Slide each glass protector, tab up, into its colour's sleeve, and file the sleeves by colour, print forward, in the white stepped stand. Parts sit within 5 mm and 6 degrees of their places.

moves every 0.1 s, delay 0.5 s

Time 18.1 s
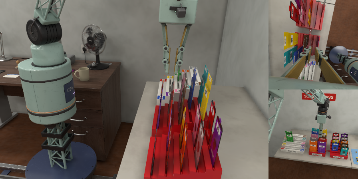C524 R534565436497600502401497516018e456419498

R484508443
R484508442
R484510443
R485516449
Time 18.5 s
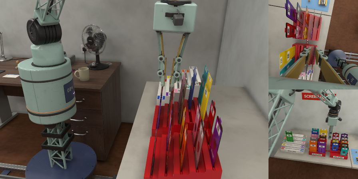C524 R528567415496600503401496516018e456426484

R488524457
R492534473
R496539486
R499534497
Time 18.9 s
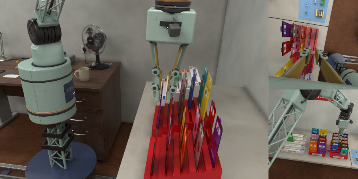C524 R521570392496600503401496516018e454435469

R500524500
R500511501
hold
hold
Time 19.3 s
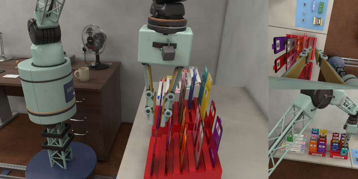C524 R517583379496600503401495516018e455444459

hold
R500500500500500500482
hold
hold
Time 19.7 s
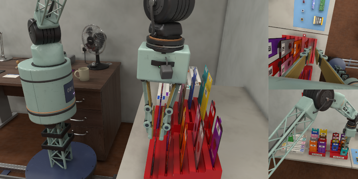C524 R517589379496600501401496516018e457446458

hold
R501500500
hold
R501495500
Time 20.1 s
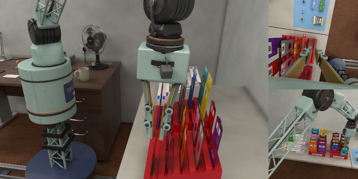C524 R517589379496600501401496516003e456446458

R502485500
R502469500
R502454500
R503447501
R505444503
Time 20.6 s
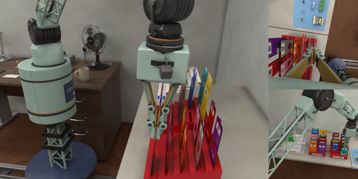C524 R517589379496600501401496516000e456446458

R508444508
R512447513
R516451520
R520455526
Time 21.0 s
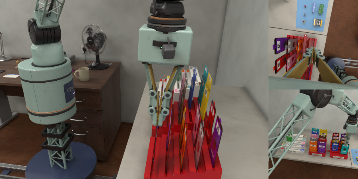C524 R518569379496600500401496516000e453439463

R524460532
R527465536
R529470540
R530475542
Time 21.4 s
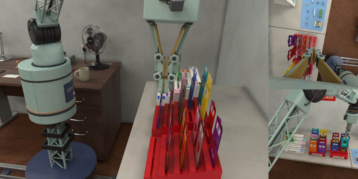C524 R522550384496600500401496516000e452432470

R531478543
R531481545
R532484545
R532485545
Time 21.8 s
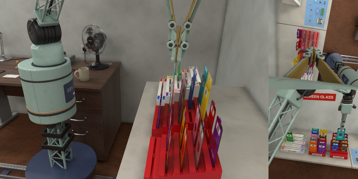C524 R533535399496600500401496516000e454427480

R532484545
R532484545
R532485546
R532485546
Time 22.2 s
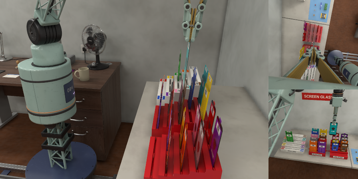C524 R548526419495600500401496516000e459424491

R531487545
R530490543
R526499536
R519511528
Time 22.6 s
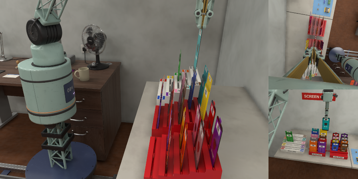C524 R561519438495600500401496516000e465423500

R511525517
R504536508
R500536502
R498527500
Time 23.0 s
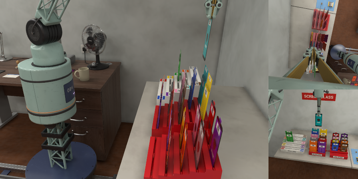C524 R571516454495600500401495516000e471424508

R498515500
R499506500
hold
hold
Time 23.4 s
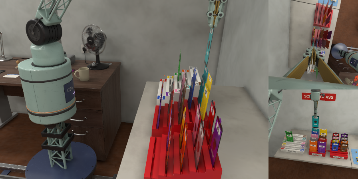C524 R574530458495600501401495516000e474426509

R503507498
R506514498
R505521498
R501524500
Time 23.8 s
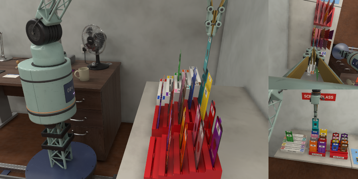C524 R574532458496600501401496516000e473425509

R499532500499500500500
R499540500
R501544501500500501500
R502541501
R502533500
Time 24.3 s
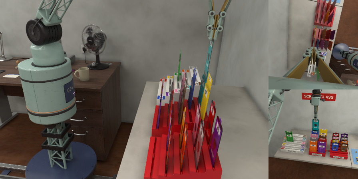C524 R575538458495600501401495516000e476428508

R502525499500500499509
R503515499
hold
hold
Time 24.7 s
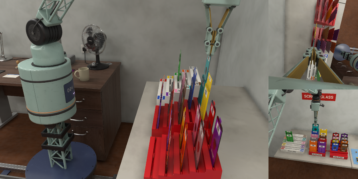C524 R575556458493600501402493516000e481433506

R502500500
hold
hold
hold
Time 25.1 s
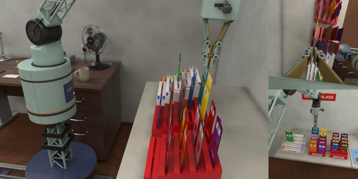C524 R575563458493600501402493516006e482435505

hold
R501511500
R501521500
R501525500
R501519500500500500490
R499511500
R498504500
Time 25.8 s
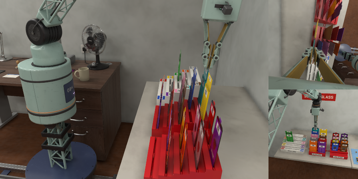C524 R575563458494600501402493516006e482435505

hold
R501499500
hold
hold
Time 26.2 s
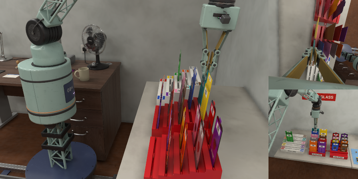C524 R574572458493600502402493516006e484437504

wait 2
R502490500
R502479500
R503463500499500499500
R502454501
R502451507500500499500
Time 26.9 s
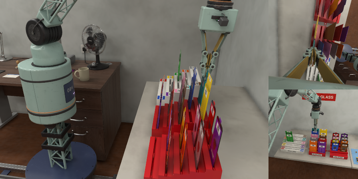C524 R574572458494600501402494516001e484437504

R501455516
R499466528500500498500
R498477539
R495491548500500499500
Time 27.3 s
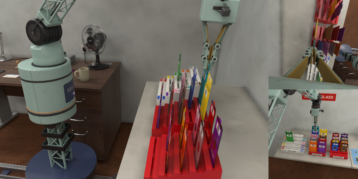C524 R575560458495600500401495516001e480432506

R496501552500500499500
R494509553500500498500
R494512552
R494516552501500499500
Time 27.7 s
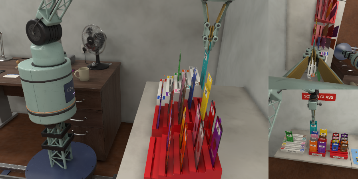C524 R574544471498600500401498517001e474424514

R495517550
R495518544
R496519535
R498518523
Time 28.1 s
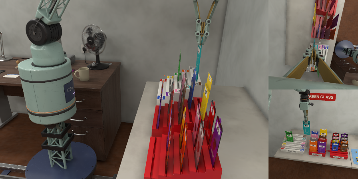C524 R572548493501600498401501516001e469417526

R498514513
R500508505
hold
R500500499
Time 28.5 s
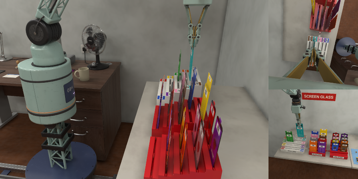C524 R570555509501600498401501517001e468415535

hold
hold
hold
R500507501
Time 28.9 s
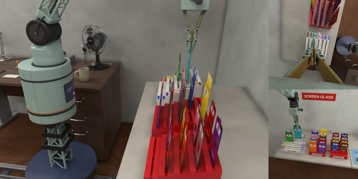C524 R570559512501600499401501517001e469415536

R500515501
R500523501
R500524500
R500518500
R500511500500500499510
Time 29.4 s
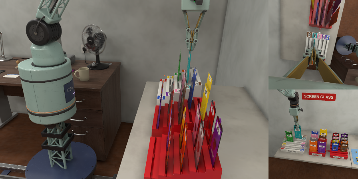C524 R570559512501600500401501517001e470416536

R500504500500500499509
hold
hold
hold
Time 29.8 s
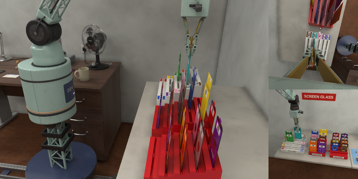C524 R570569512500600500401500517001e474419535

hold
R500491500
R500479499500500500508
R499463499
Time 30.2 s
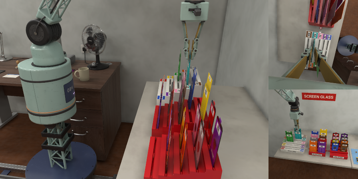C524 R570570512501600500401501517010e474419535

R498454496
R495452488
R492459477
R488472464501500502500
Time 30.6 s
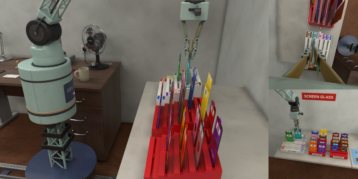C524 R570568512501600500401501517010e472417535

R484484455
R483496448
R482503447
R482510447499500502500
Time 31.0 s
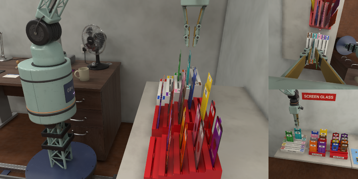C524 R568548507502600499401502517018e463412535

R482513447
R482514447499500502500
R482514447
R482515448
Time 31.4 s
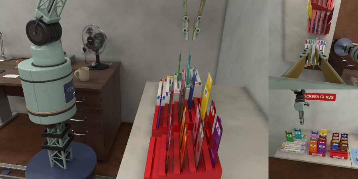C524 R562543491501600501401501516018e460411525

R482514448498500501500
R482514448498500502500
R483514448
R483514449
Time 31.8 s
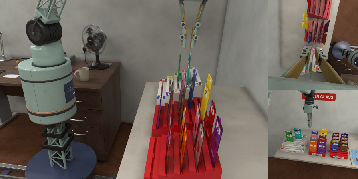C524 R555548469499600502401498516018e460415514

R483513448499500501500
R483514448
R483515448
R482517449
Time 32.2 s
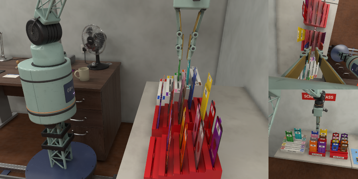C524 R547555445497600502401497516018e460419502

R483520451
R485529457
R487537464
R491541477
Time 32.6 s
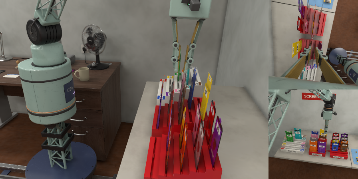C524 R540560426496600503401496516018e460426489

R495540488
R498532497
R499522500
R500510501498500500500
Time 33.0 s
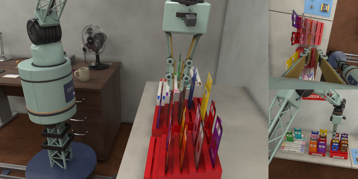C524 R533572405496600503401496516018e461434476

hold
hold
hold
R500500500500500500482
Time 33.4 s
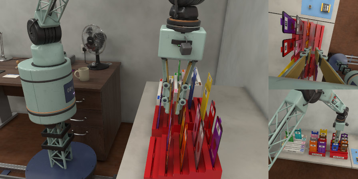C524 R531585402496600502401496516018e463439471

hold
hold
hold
hold
